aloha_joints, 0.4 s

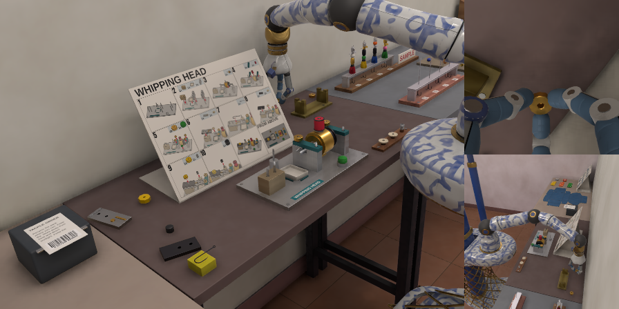R joints -19 70 -52 53 52 72 -22, 698 -19 46, 6 0 -100, 100 -1 6, 17, tips 0 -18 146, 13 8 146, -15 8 146. Torso joints 502. Base. Camera -261 1056 581, 67 -60 -45, -70 -71 -9
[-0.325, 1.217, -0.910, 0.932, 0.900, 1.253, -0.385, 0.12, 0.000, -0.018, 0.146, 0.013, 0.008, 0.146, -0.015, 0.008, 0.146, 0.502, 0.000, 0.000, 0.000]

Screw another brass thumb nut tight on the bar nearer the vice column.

[-0.522, 0.949, -0.985, 1.374, 0.831, 1.185, -0.520, 0.02, 0.000, -0.010, 0.143, 0.003, 0.002, 0.141, -0.005, 0.003, 0.141, 0.501, 0.000, 0.000, 0.000]
